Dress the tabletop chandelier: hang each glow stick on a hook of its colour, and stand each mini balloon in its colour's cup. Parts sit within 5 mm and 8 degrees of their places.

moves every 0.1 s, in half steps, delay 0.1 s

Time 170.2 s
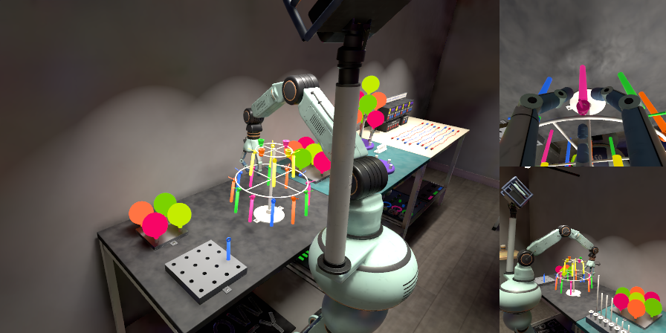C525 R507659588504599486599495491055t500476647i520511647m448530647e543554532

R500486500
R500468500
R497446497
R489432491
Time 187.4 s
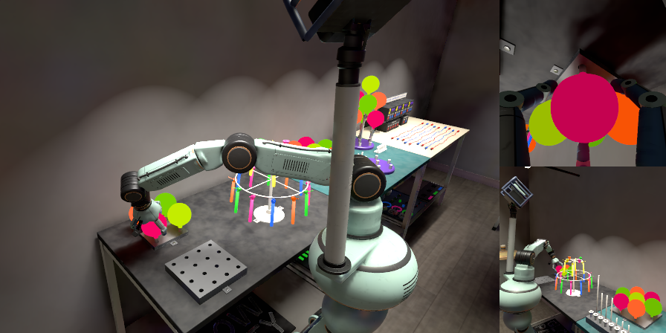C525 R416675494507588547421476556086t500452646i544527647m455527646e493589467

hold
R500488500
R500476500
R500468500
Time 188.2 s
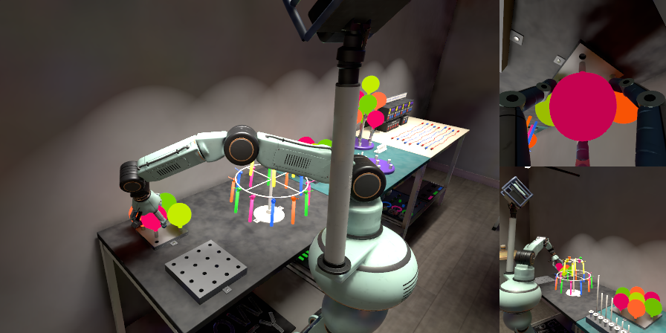C525 R416664494506588547421476556084t500450647i544524647m457525647e495581467

R551394530
R567400541
R579410549
R588422554
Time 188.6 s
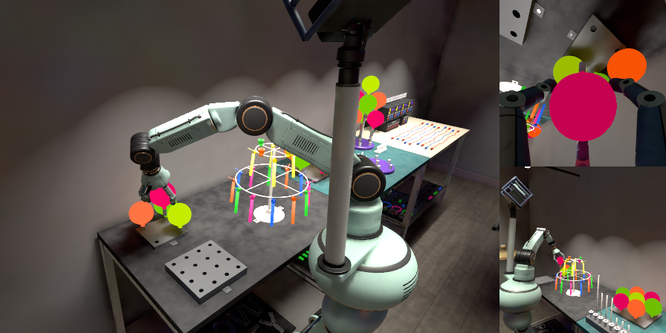C525 R426642501506588547421476556084t500450647i544524647m457525647e504558471

R594430556
R597434559500500500500
R597436559
R596438560
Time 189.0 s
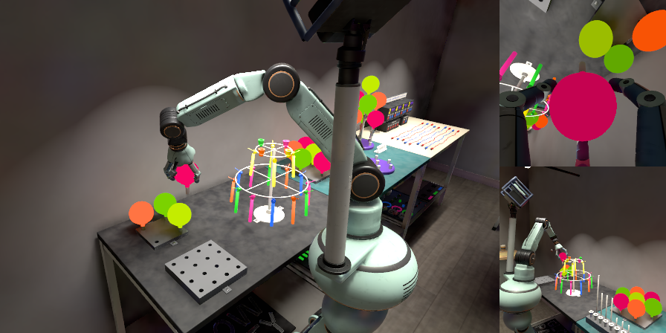C525 R450625514505588547420475555084t500450647i544524647m457525647e528532478

R594438559
R597438559
R597440559
R599440560500500500500
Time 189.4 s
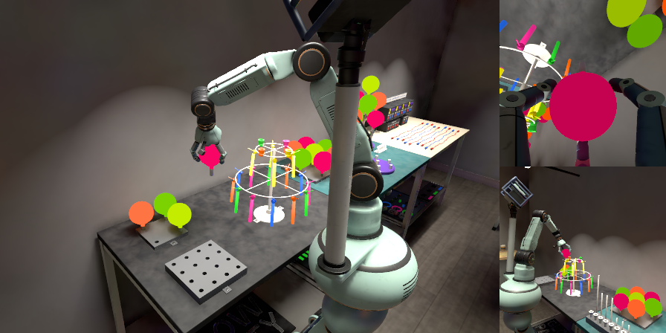C525 R468613525505588547420475555084t500450647i544524647m457525647e543523480

R600442558
R601442560
R600446558
R601448560500502500500
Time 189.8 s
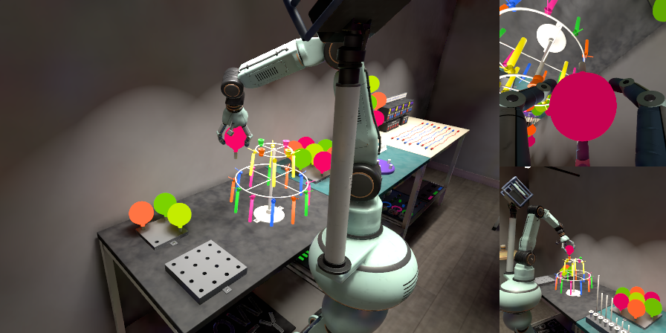C525 R491600538504588546420475555084t500450647i544524647m457525647e564515479

R603450558
R606454561
R606460558
R607470556
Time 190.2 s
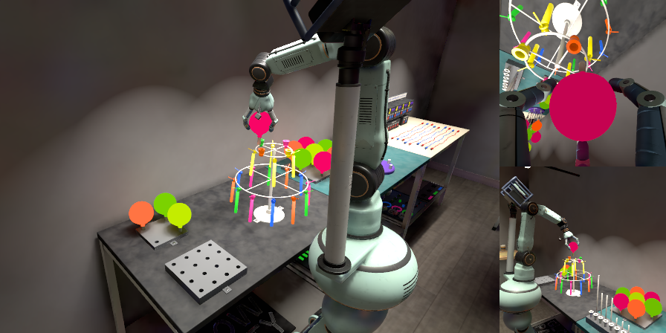C525 R514589551504589546421475555084t500450647i544524647m457525647e579512472

R605482552501500498500
R586502544
R561518536
R531528526
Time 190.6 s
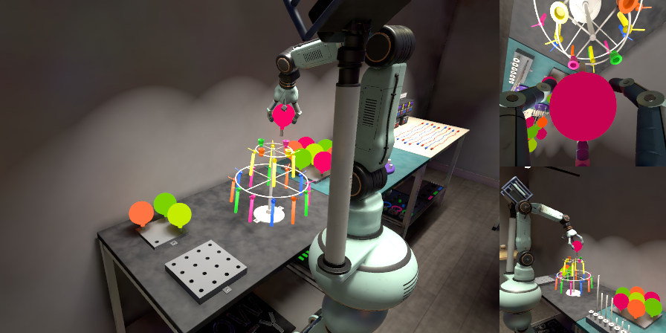C525 R536585561504589546421475555084t500450647i544524647m457525647e585512465

R510528513
R500516506500500500500
hold
hold
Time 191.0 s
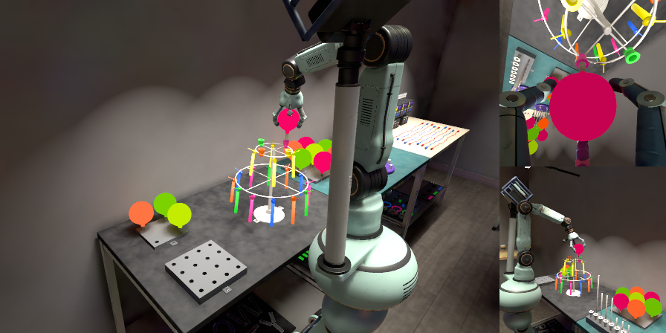C525 R540590565504589546420475555084t500450647i544524647m457525647e583512466

R500502503
R499504504
R499506507
R500506506
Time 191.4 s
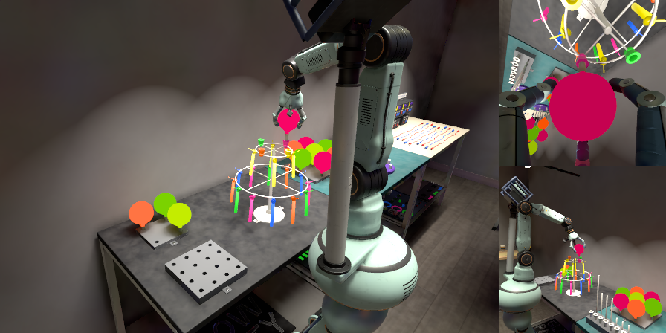C525 R540591565504589546421475555084t500450647i544524647m457525647e583512466

R499506504
R500508503
R502512501
R501514498
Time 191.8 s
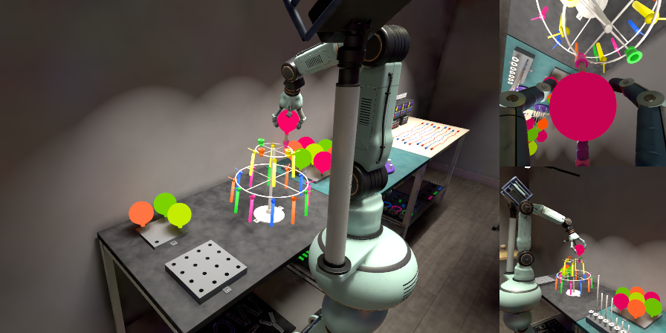C525 R540592566504589546421475555084t500450647i544524647m457525647e582512467

R498514499
R498512499
R500508500
hold
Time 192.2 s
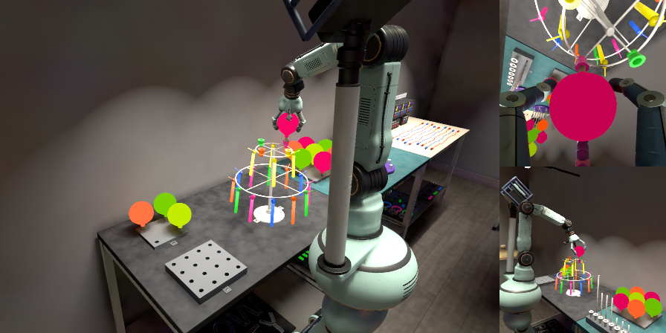C525 R540595566504589546420475555084t500450647i544524647m457525647e582512468

hold
hold
Rt500482499i514508499m486508499
Rt500476496i517510498m484510498
Rt500476496i516510498m484510498
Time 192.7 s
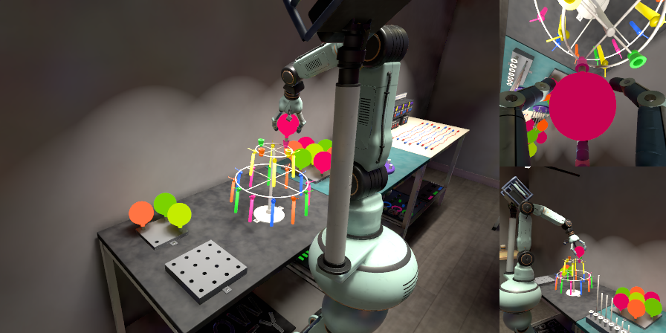C525 R540596566504589546420475555107t500436646i553529647m448530647e582512468

Rt500492499i508505499m492505499
Rt500505502i499500500m500500501
Rt500509503i496498501m504498501
Rt500507502i495498501
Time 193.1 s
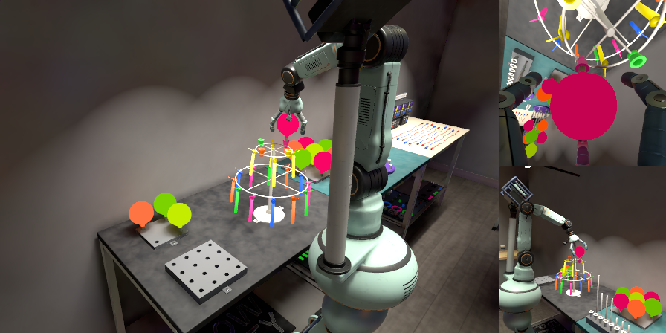C525 R540596566504589546420475555121t500431646i559533646m441534646e582512468

Rt500504500
Rt500502500
hold
hold
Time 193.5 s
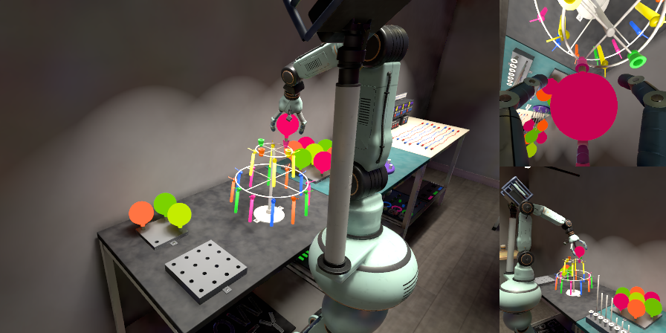C525 R540596566504589546420475555112t500436647i556532647m444532646e582512468

hold
R500486494
R499470486
R498452480
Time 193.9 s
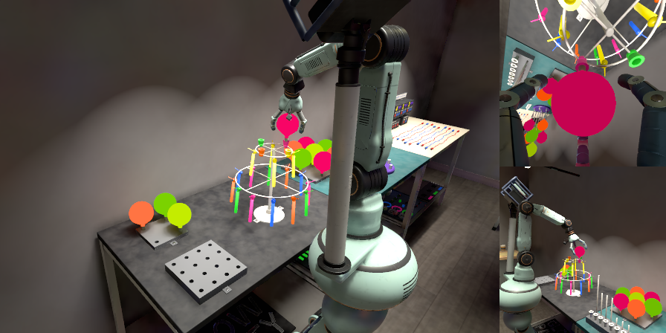C525 R540594565504589546421475555112t500436647i556532647m444532646e582512468

R495442475
R480456465500498500500
R462480455500496500500
R438510443498494499500
